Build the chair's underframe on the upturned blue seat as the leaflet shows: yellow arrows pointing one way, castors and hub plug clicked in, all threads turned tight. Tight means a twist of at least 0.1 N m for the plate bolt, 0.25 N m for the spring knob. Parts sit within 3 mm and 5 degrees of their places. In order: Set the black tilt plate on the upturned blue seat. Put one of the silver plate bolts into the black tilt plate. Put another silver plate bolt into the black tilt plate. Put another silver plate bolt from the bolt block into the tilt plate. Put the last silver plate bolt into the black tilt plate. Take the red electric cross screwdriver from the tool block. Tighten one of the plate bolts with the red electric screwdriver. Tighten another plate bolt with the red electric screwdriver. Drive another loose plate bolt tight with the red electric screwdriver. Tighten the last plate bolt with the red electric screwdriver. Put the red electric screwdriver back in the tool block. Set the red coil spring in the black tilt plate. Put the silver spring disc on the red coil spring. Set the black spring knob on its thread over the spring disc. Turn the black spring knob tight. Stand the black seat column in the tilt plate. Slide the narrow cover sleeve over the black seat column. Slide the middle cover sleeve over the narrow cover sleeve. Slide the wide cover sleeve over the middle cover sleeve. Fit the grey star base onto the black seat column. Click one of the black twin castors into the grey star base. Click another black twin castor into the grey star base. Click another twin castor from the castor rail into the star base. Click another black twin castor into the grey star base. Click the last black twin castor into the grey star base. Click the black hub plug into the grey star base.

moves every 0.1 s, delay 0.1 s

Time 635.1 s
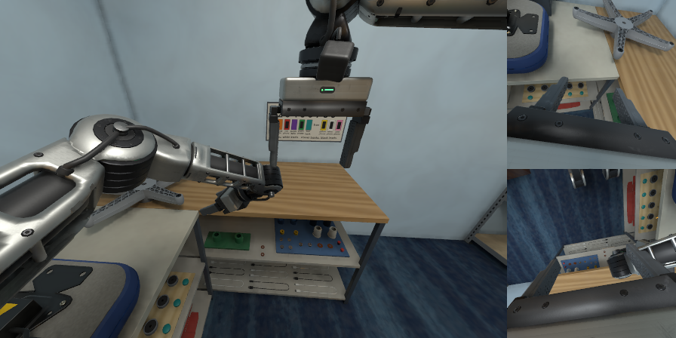C527 R521530311500600500400500503110e582488270 L465582350423556530536500593076e451521296 E502527

B566499491
B565499491
B563499492
B557500492
B550500493
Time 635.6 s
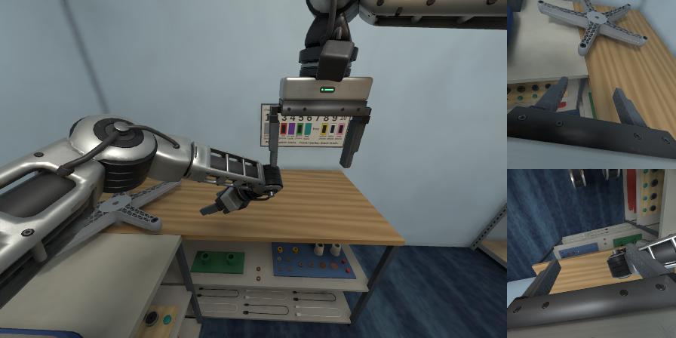C527 R521530311500600500400500503110e581488270 L465582349423557529536500593076e451521296 E502527

B541500494
B532500496
B521500497
hold
hold
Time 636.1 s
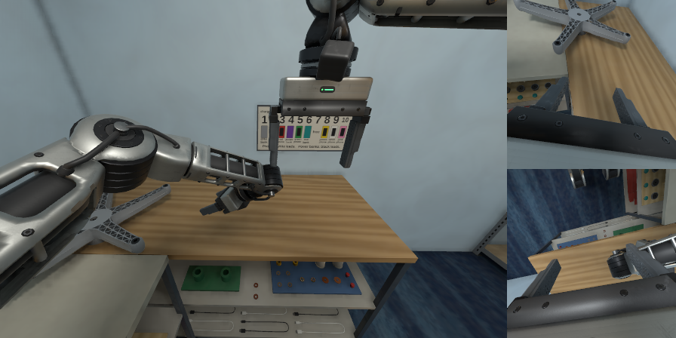C527 R522530311500600500400500503110e582488272 L465582349423557529536500593076e451521298 E502527

hold
hold
hold
hold
hold
